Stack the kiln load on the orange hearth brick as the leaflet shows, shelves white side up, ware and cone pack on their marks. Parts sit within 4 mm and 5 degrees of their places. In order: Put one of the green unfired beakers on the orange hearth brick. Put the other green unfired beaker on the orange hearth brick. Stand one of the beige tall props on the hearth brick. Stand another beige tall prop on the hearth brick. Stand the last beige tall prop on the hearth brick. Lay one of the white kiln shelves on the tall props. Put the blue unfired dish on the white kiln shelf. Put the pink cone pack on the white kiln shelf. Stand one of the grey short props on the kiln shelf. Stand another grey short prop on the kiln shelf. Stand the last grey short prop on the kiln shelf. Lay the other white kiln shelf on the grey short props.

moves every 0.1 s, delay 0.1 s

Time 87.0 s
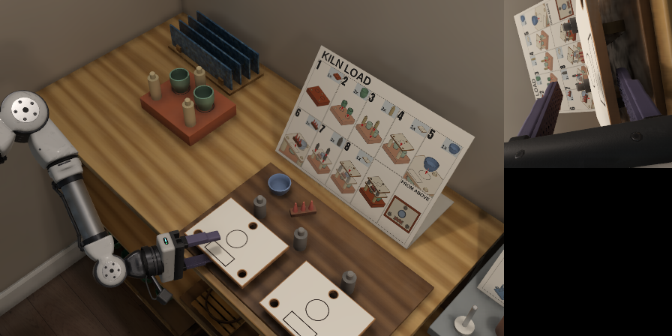C550 R478772424592516537487598488060e380712462

R500500500500500500460
R500500500500500500460
hold
hold
R500500500500500500460
R500499501500500500464
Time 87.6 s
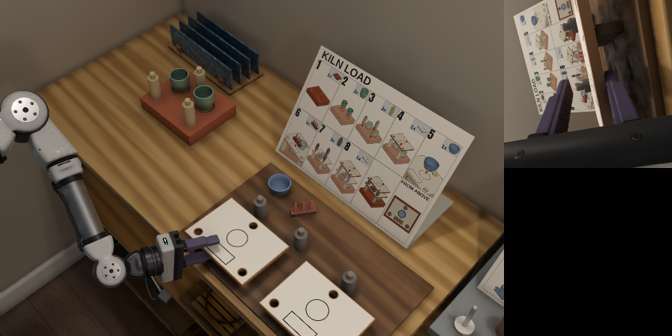C550 R478773424592516537487598488029e380712462

hold
hold
hold
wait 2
R501488500502500498500
R501476500505500495500
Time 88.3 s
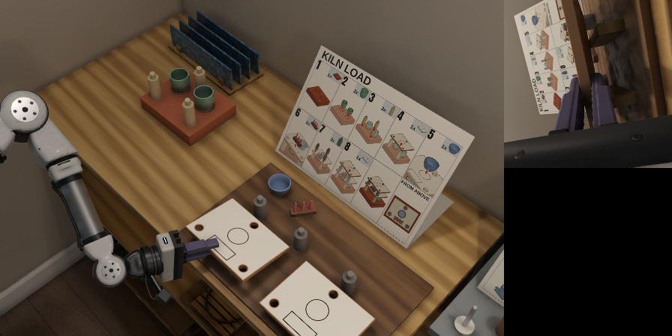C550 R478772424592516537488599488010e380711462

R501463500507500492500
R500461500508500491500
R500467500507500492500
R500476500505500494500
R500487500
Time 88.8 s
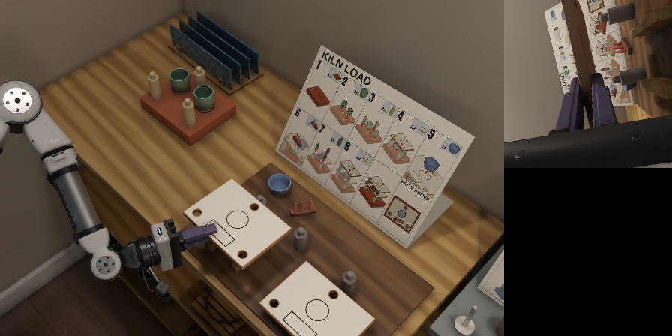C550 R478757424593503538497600498010e379705462

R500494499502500497500
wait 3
R500498500
hold
R501497500
hold
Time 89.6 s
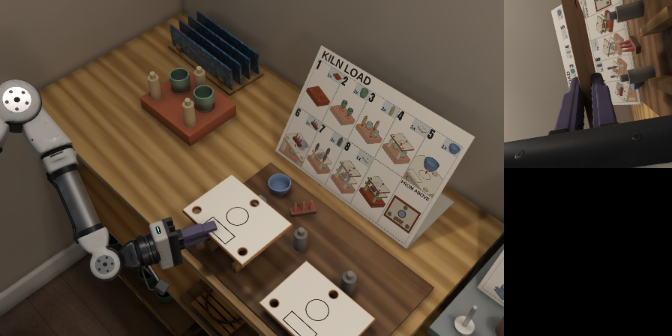C550 R478755424593501538499600500010e379704462

hold
hold
B501499500
B507496500
B519490500
B534483500
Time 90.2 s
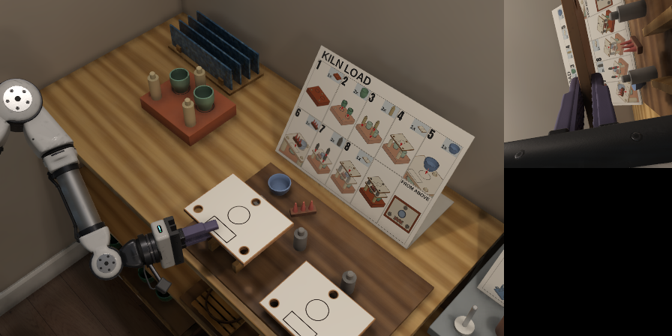C550 R480755424593500538500600500010e380704462

B546476500
B553473500
B555472500
R500498500501500498500 B553473500
B546476500
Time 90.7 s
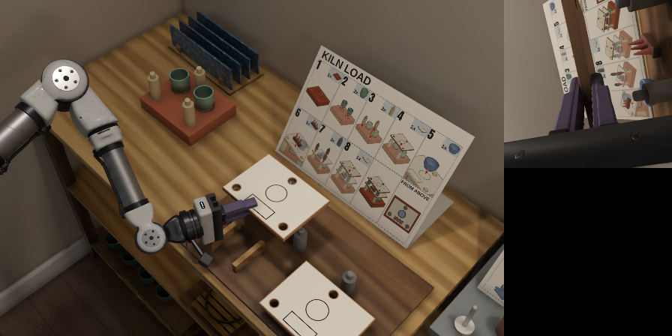C550 R502755441593501538499600500010e400703477

B535482500
B521489500
hold
hold
hold
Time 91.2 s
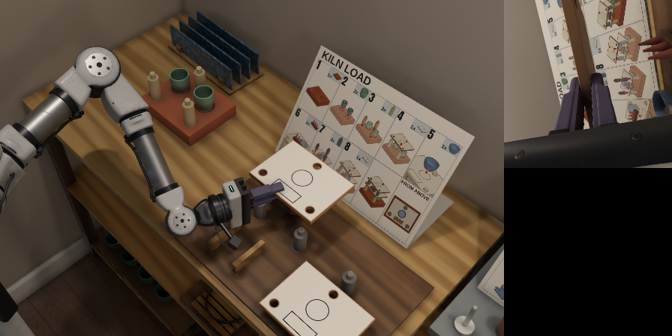C550 R513755450593500538500600500010e414704487

R499498500
hold
hold
hold
R493498508
R485496518
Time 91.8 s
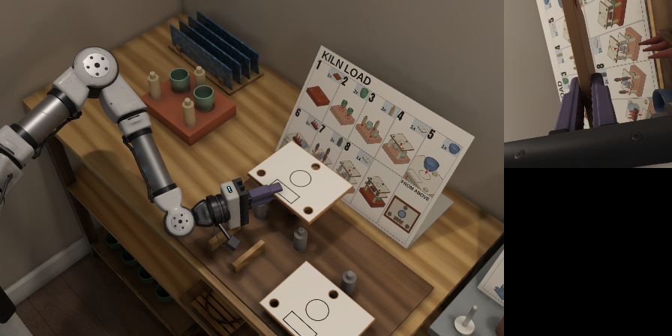C550 R513755449593500538500600500010e414704487

R475494531
R470492537
R466492542
R465492543e446488519
R464492544e440495518
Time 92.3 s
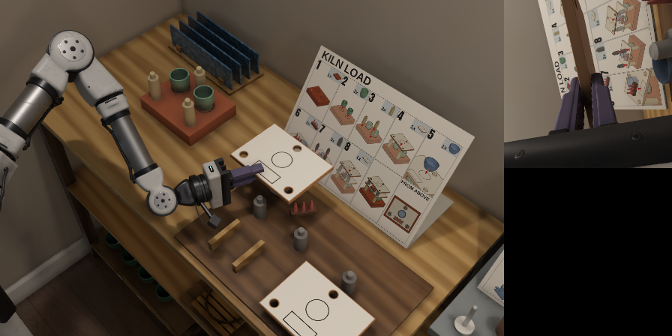C550 R501753464593500537500600500010e398697494

R465492544e435502517
R465492543e435503512
R465492543e437499506
R465492543e435503502
R465491544e437502497
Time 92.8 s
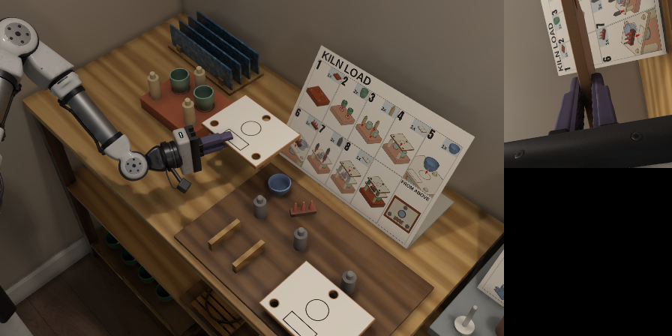C550 R483750486593500537500600500010e366695500

R464492544e441501493
R465492544e441507490
R465492543e443510488
R465492544e450508486
R465492544e455504484
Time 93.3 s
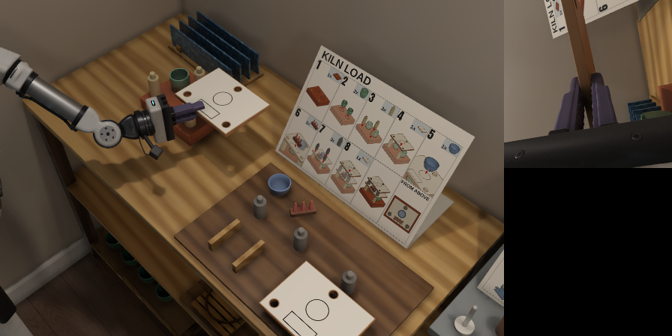C550 R466747508593501537499600500010e336697496

R465493543501498499500e459508483
R466496542e462513484
R468499539e467518486
R472505533e476521490
R478510527e482522493
